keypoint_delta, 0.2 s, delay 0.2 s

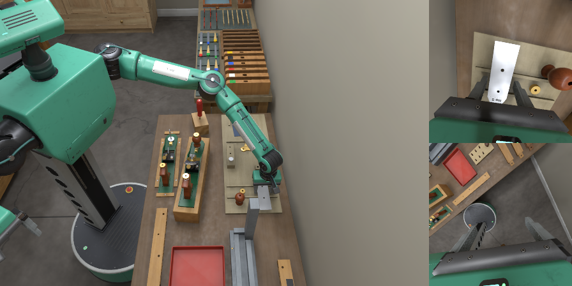R -422 593 208, 0 100 0, -42 0 -91, 110. L 202 1076 659, -1 100 0, -100 -1 -3, 59. Base. Camera 1116, -1 76 65, 100 1 0

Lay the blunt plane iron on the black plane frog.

R500500500 L501509501500500499500500498 B500500500
